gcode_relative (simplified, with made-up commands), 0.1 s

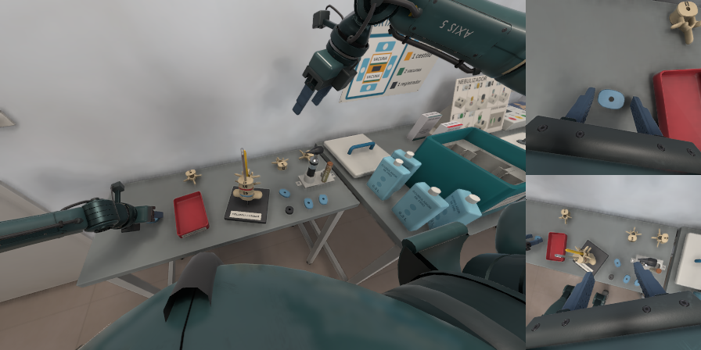R 483 -252 375, 37 19 -91, 44 -90 -1, 66. L 526 262 28, 51 -7 -86, -15 -99 -1, 60. Base. Camera 107 -23 564, 67 -20 -72, -29 -96 0

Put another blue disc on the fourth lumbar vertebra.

T2 G91 G1 X0.8 Y-0.6 Z-3.3
